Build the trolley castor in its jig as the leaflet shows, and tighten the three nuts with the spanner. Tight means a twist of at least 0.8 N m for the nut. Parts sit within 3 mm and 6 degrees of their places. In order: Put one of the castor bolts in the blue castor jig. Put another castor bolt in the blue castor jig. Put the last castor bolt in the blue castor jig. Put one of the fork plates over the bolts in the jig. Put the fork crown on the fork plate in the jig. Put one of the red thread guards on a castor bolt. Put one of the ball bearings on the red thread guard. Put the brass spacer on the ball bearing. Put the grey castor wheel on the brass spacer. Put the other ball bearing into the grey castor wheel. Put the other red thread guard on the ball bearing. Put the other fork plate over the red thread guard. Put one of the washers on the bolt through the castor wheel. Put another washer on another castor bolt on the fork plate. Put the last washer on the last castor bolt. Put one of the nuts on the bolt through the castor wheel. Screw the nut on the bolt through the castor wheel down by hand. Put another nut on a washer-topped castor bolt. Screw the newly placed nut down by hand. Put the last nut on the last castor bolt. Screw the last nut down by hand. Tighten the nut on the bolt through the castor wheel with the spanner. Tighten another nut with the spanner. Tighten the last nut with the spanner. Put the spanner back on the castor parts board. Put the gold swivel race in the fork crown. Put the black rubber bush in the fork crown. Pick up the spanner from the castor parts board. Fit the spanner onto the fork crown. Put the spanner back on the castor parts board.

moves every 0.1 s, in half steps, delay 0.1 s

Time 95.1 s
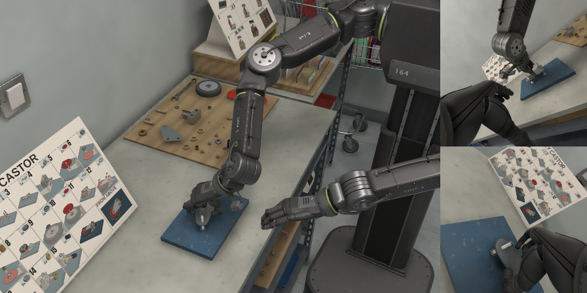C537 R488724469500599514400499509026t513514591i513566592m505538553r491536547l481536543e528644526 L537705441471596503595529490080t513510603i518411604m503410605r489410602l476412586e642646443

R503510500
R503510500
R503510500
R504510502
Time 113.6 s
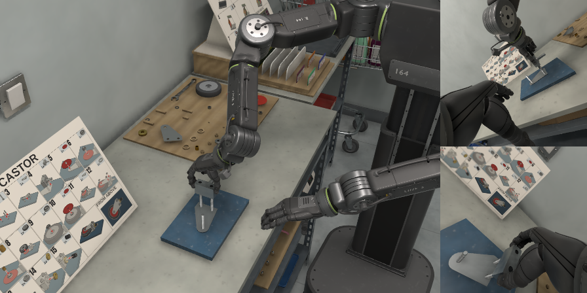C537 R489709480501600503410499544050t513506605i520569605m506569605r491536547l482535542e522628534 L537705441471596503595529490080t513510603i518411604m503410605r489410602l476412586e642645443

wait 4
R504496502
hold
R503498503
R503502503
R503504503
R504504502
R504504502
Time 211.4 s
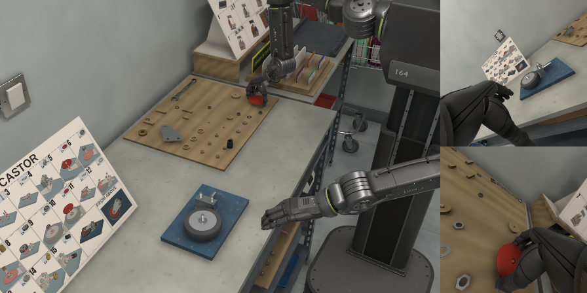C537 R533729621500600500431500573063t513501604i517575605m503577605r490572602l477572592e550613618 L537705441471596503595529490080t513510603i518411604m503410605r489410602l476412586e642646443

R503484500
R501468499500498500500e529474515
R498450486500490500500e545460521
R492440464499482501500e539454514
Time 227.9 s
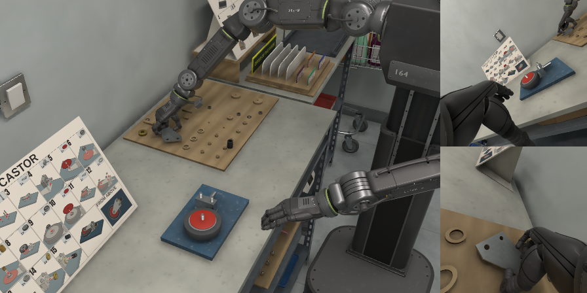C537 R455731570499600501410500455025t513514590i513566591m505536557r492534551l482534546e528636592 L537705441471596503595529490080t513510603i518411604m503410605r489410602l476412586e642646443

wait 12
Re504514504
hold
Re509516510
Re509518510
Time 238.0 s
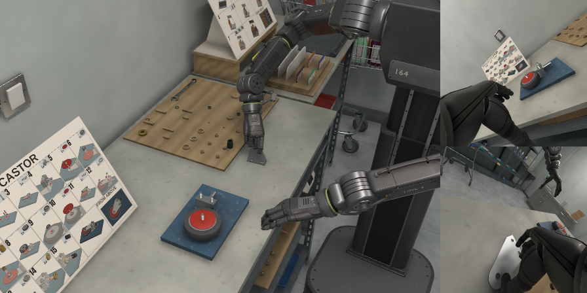C537 R528729548500600501517501401035t513507593i513572594m505537562r491534556l482533550e567655621 L537705441471596503595529490080t513510603i518411604m503410605r489410602l476412586e642646443

R501494499500424500500
R501494499500426500500e427480466
R501496499501426499500
R501496499501426499500e419462460
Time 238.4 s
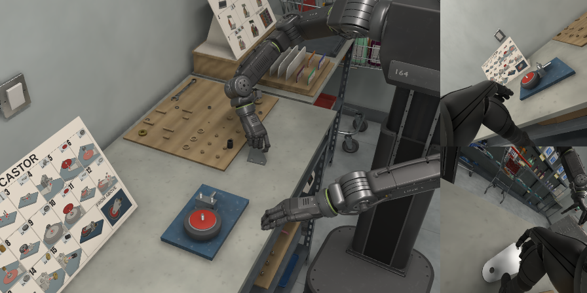C537 R528728548499600500560500420035t513507593i513572594m505537562r491534556l482533550e558656616 L537705441471596503595529490080t513510603i518411604m503410605r489410602l476412586e642646443

R503496497500426500500e408442453
R503494497501426501500e407432446
R503496497501426501500e409428436
R501498499500428500500e422444430
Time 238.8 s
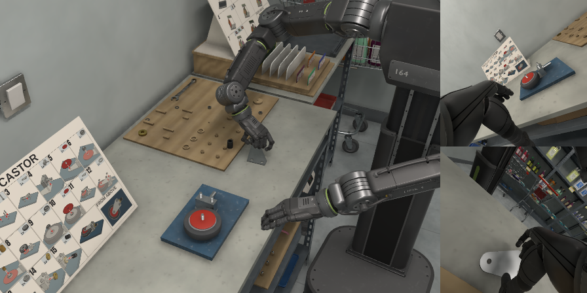C537 R528728547499600500589501455035t513507593i513572594m505537562r491534556l482533550e543648608 L537705441471596503595529490080t513510603i518411604m503410605r489410602l476412586e642646443

R501500499500436500500e446468441
R500500500500452500500e471494461
R503500500500472500500
hold
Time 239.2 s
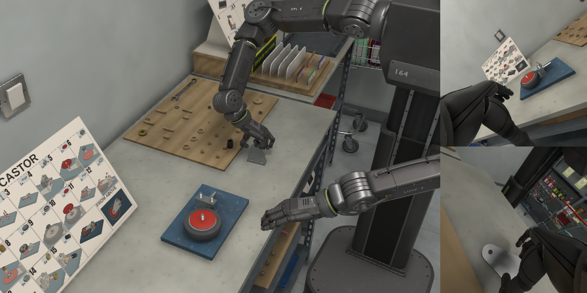C537 R528728546499600500600501493035t513507593i513572594m505537562r491534556l482533550e532640598 L537705441471596503595529490080t513510603i518411604m503410605r489410602l476412586e642646443

R504498502
hold
hold
hold
hold
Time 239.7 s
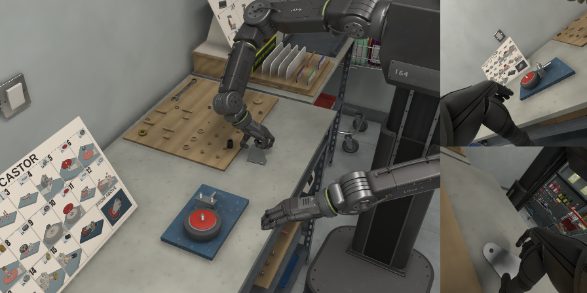C537 R528728546499600500600501498035t513507593i513572594m505537562r491534556l482533550e532641597 L537705441471596503595529490080t513510603i518411604m503410605r489410602l476412586e642646443

hold
R503506503
R501516504e502516496
R501524504e502522493
R501524504e502526490
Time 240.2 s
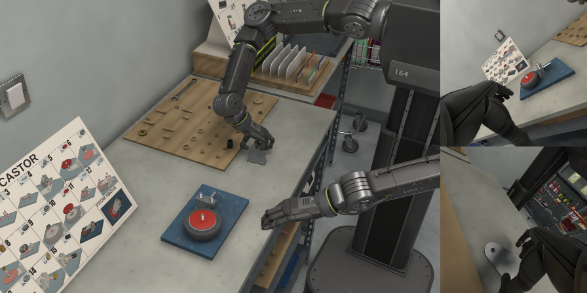C537 R528730546499600500600501498035t513507593i513572594m505537562r491534556l482533550e532642597 L537705441471596503595529490080t513510603i518411604m503410605r489410602l476412586e642646443

R503522503e502524490
R503518503501500501500e502516493
Re500510494
hold
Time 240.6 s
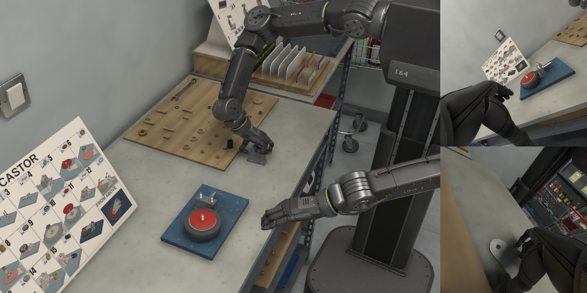C537 R528734547499600500600501498035t513507593i513572594m505537562r491534556l482533550e533645596 L537705441471596503595529490080t513510603i518411604m503410605r489410602l476412586e642646443

hold
R501502501500500500500t501500500i500500501
hold
hold
R503504500t500503498i500496498
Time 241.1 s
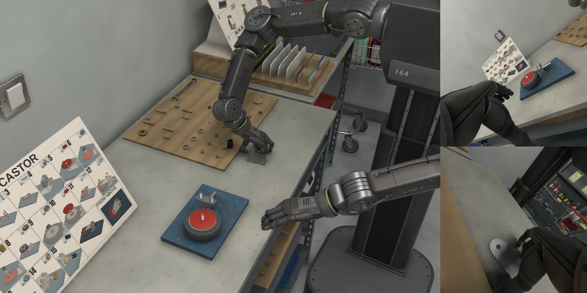C537 R528734547500600501600500498035t513507593i513572594m505537562r491534556l482533550e533646595 L537705441471596503595529490080t513510603i518411604m503410605r489410602l476412586e642646443

R504506502t500506498i500494498e499500499
Re496500496
Rt500504499i500496500
Rt500501499i500495500
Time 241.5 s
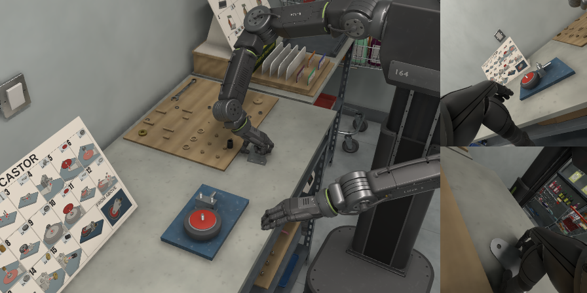C537 R528735547500600501600500498028t513511591i513568591m505537562r491534556l482533550e532645595 L537705441471596503595529490080t513510603i518411604m503410605r489410602l476412586e642646443

hold
Rt500503500i500498500
Rt500506499i500496499m500500498r500501498l501500498
Rm500500497r500500497
Rl501500498
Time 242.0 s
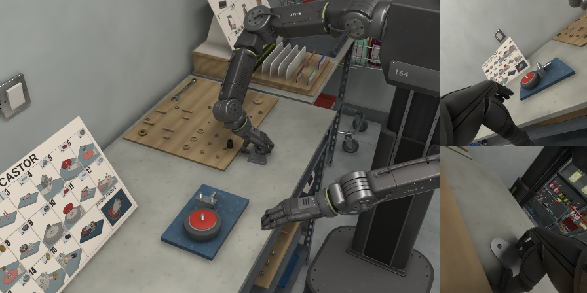C537 R528735547500600501600500498027t513512591i513567591m505537561r491534554l482533549e532645595 L537705441471596503595529490080t513510603i518411604m503410605r489410602l476412586e642646443

Ri501493499m500500497r500500498l500500498
Rt500506499r500500498l500500498
Rt500507499i501492498m500500497r500500498
Ri501491498r500500498l501501498
Rt500508499i501490498m500500498r500500498
R501500501
Rt500509498m500500498r500501498l500500498
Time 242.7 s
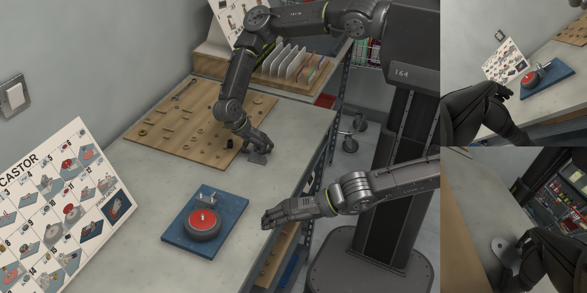C537 R528735547499600501600501498027t513513591i513567591m505537555r492534550l483534545e532645595 L537705441471596503595529490080t513510603i518411604m503410605r489410602l476412586e642646443

hold
Re492490491
Rm500501499r500501499l500501499e483480481
Re480476478
Re483476481
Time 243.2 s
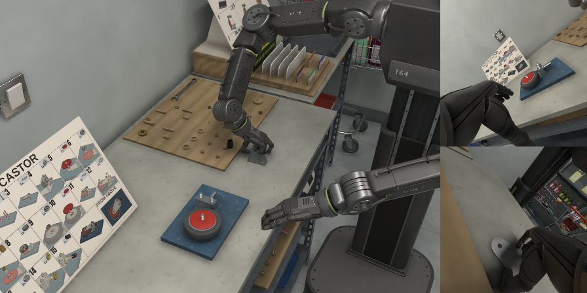C537 R528735547500600501600500498027t513513591i513567591m505537554r492535548l482534543e531643594 L537705441471596503595529490080t513510603i518411604m503410605r489410602l476412586e642646443

Re485480484
Rr500501499l500501500e487486482
Re490486485
hold
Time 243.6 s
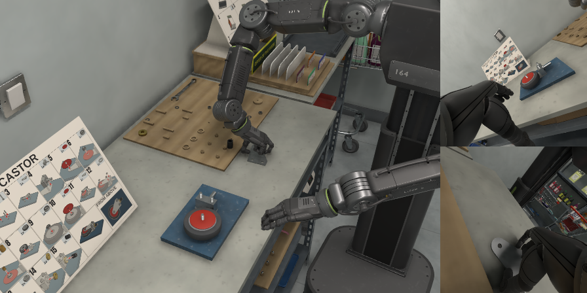C537 R528735547500600501600500498027t513513591i513567591m505538553r492535547l482535543e528639591 L537705441471596503595529490080t513510603i518411604m503410605r489410602l476412586e642646443

Re491488487
hold
Re491488487
Re490490482
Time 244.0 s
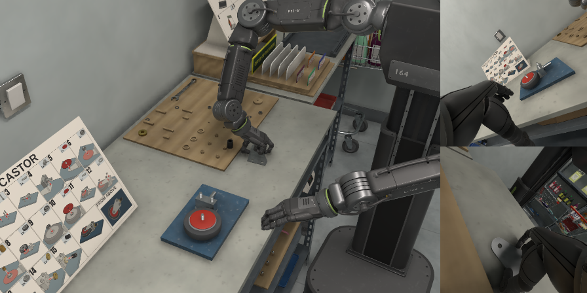C537 R528735547499600501600501498027t513513591i513567591m505538553r492536547l482535543e527636589 L537705441471596503595529490080t513510603i518411604m503410605r489410602l476412586e642646443

hold
Re491490484
hold
R503496500
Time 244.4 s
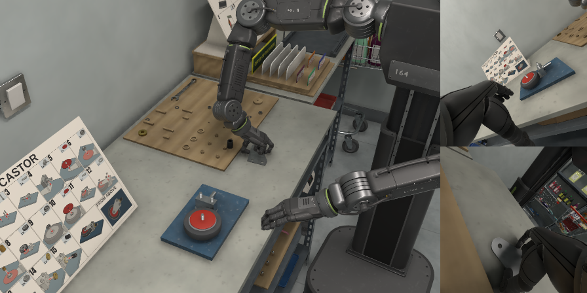C537 R528735547500600501600500498027t513513591i513567591m505538553r492536547l482535543e525634587 L537705441471596503595529490080t513510603i518411604m503410605r489410602l476412586e642646443

R503488500
R501478499500502500500
R499470493500506500500
R495464486500520500500
